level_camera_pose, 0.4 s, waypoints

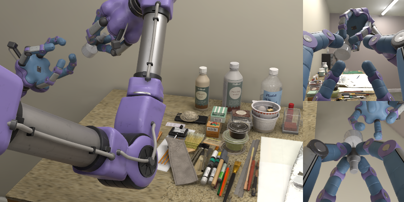R -151 268 988, -63 58 52, -33 -80 50, 18, tips 0 -18 179, 19 0 179, 0 19 179, -19 0 178. L -274 313 1017, 76 -57 -32, -65 -58 -49, 52, tips 0 35 179, 36 0 179, 0 -36 179, -36 0 179. Camera 601, -1 42 91, 100 2 0
R462567497437558552467420550018t500500500i500500500m500500500r500500500 L432578504576443468435442451052t500500500i500500500m500500500r500500500

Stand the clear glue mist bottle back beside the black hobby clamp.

R483579502457577548461437567003t500517490i477500486m500476486r520499488
